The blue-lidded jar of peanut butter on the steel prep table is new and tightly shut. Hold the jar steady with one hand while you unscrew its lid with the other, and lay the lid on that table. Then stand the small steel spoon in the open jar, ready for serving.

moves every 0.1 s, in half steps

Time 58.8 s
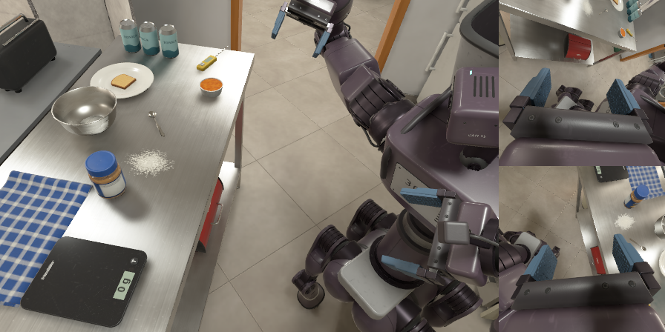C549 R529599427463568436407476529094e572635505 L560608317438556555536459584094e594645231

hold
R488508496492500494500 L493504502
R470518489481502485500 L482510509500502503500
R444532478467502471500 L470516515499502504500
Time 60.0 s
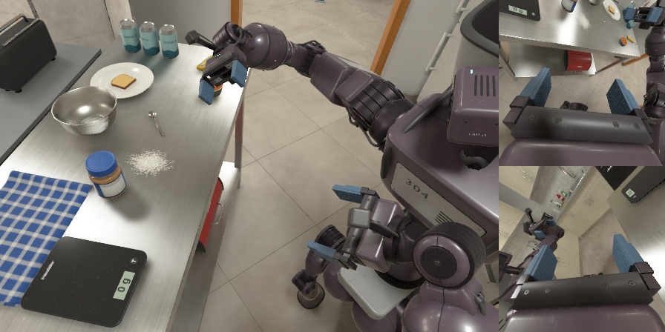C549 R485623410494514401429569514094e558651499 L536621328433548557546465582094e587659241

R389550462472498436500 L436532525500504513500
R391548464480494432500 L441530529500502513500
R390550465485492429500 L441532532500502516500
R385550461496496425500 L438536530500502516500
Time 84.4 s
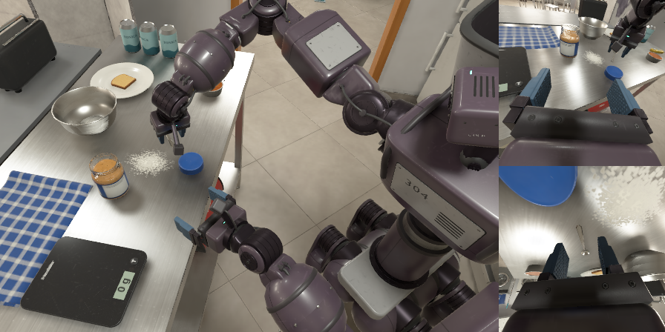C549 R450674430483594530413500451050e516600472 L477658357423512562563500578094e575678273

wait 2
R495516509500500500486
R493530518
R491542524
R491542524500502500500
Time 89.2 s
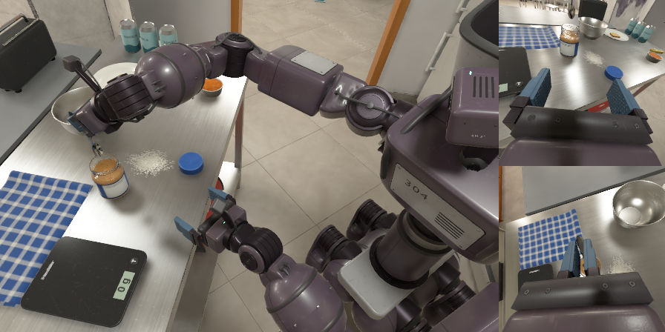C549 R410630392422557524529500596010e494621451 L477658357423512562563500578094e574678273

R503562500
R504568498
R507572498
R507572498
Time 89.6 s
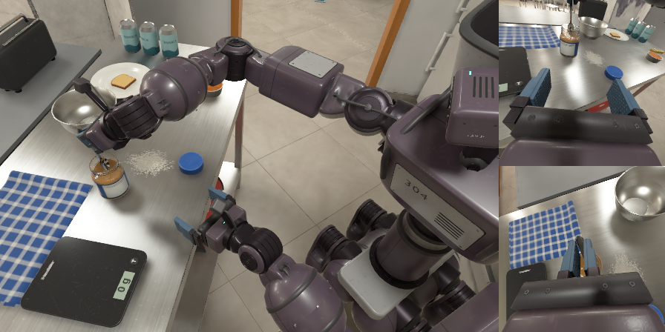C549 R411644392422557524529500596010e495625452 L477658357423512562563500578094e574679273

R504568498
R504562498
R503548500
R502536501
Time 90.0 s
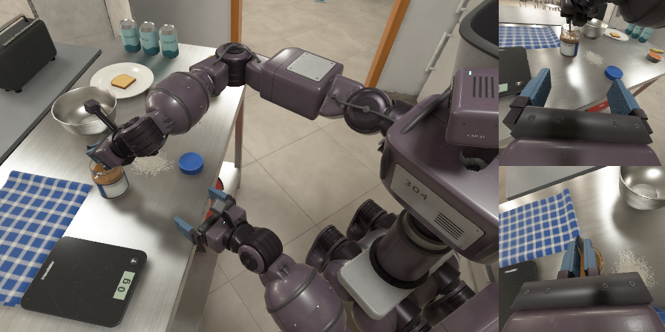C549 R412656391422557524529500596010e495629453 L477658357423512562563500578094e574679273

R500528500
R500524500e500504497
R500516500500502500500e500500497
hold
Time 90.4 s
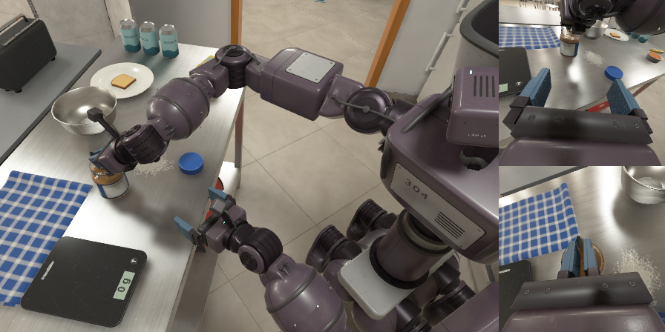C549 R412661392422557524529500596010e495630453 L477658357423512562563500578094e575678273

hold
hold
hold
R500498500500500500511
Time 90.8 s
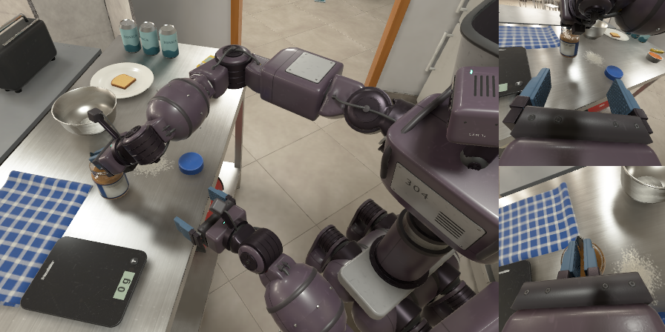C549 R412661392422557525530500595010e495630452 L477658357423512562563500578094e575678273

hold
hold
hold
hold
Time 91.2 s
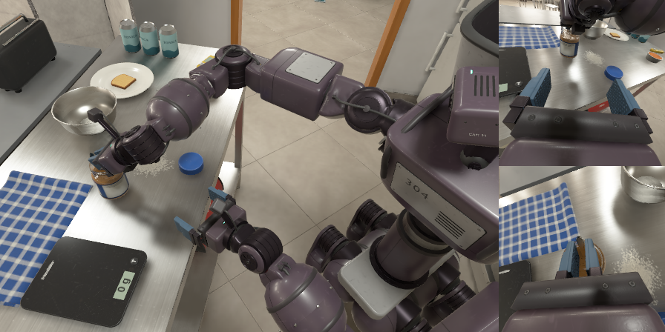C549 R412661391422557524530500595021e495630452 L477658357423512562563500578094e575678273

hold
R503490500
R510472498
R525450492498500496500
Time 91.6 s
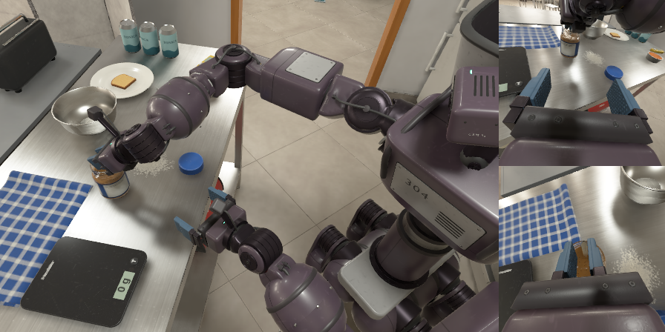C549 R413659391422557525530500595021e495629453 L477658357423512562563500578094e575678273

R545440485496498489500
R563436482495500483500
R577440477495500478500
R574446478495500478500
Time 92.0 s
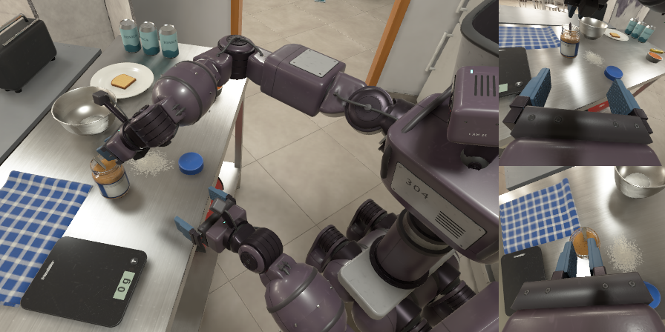C549 R425646388428566522530500595021e496623454 L477658357423512562563500578094e575678273

R559460484495500483500
R537476489496500489500
R517490495
R504498498500500497500
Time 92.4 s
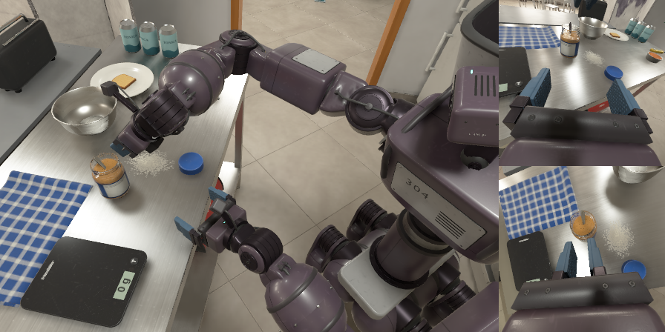C549 R433641385434572520530500596021e496621454 L477658357423512562563500578094e575678273

R500500500
hold
hold
hold
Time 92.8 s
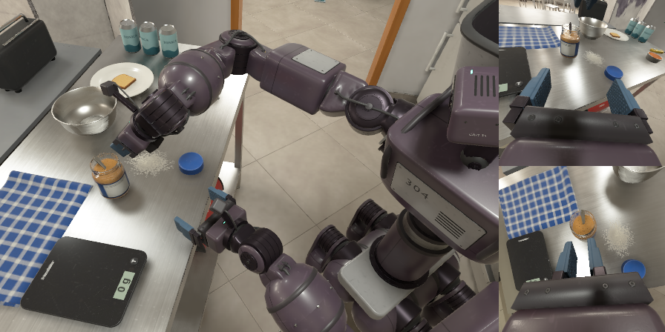C549 R433641385434573520530500596021e496621454 L477658357423512562563500578094e575678273

hold
hold
hold
hold
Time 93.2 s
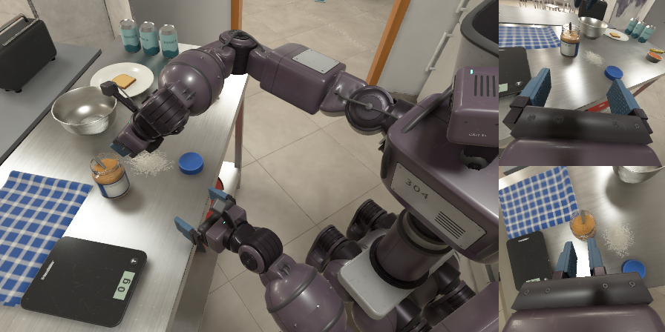C549 R433641385434573520530500596021e496621454 L477658357423512562563500578094e575678273

done
